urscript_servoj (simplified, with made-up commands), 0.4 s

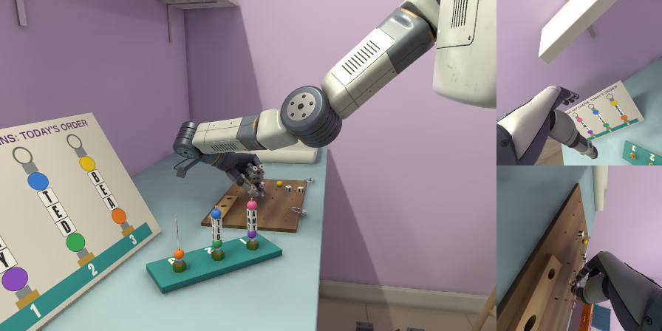R joints 44 -8 42 45 -80 -114 62, 455 -360 40, -70 21 -69, -28 -96 0, 1, tips 15 36 125, 16 60 125, 7 44 68, -10 40 60, -21 40 54. L joints 102 10 -71 76 62 -97 61, 625 -19 495, 0 0 -100, -100 0 0, 96, tips 15 12 123, 21 -106 124, 4 -106 125, -13 -107 122, -28 -104 102. Torso joints 790. Camera 281 565 364, 21 -94 -26, -98 -21 -2
right: servoj([0.7744, -0.1422, 0.7351, 0.7899, -1.3881, -1.9954, 1.0754])
right: rq_move(252)
right: set_thumb([0.015, 0.036, 0.125])
right: set_index([0.016, 0.060, 0.125])
right: set_middle([0.007, 0.044, 0.068])
right: set_ring([-0.010, 0.040, 0.060])
right: set_little([-0.021, 0.040, 0.054])
left: servoj([1.7718, 0.1740, -1.2393, 1.3345, 1.0847, -1.6895, 1.0575])
left: rq_move(0)
left: set_thumb([0.015, 0.012, 0.123])
left: set_index([0.021, -0.106, 0.124])
left: set_middle([0.004, -0.106, 0.125])
left: set_ring([-0.013, -0.107, 0.122])
left: set_little([-0.028, -0.104, 0.102])
set_torso([0.790])

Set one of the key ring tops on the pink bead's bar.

right: servoj([0.6158, -0.1646, 0.4362, 0.9769, -1.2923, -1.9663, 0.8462])
right: rq_move(255)
right: set_thumb([0.016, 0.043, 0.123])
right: set_index([0.016, 0.053, 0.123])
right: set_middle([0.007, 0.044, 0.065])
right: set_ring([-0.010, 0.041, 0.058])
right: set_little([-0.021, 0.041, 0.052])
left: servoj([1.7711, 0.1739, -1.2397, 1.3341, 1.0842, -1.6885, 1.0573])
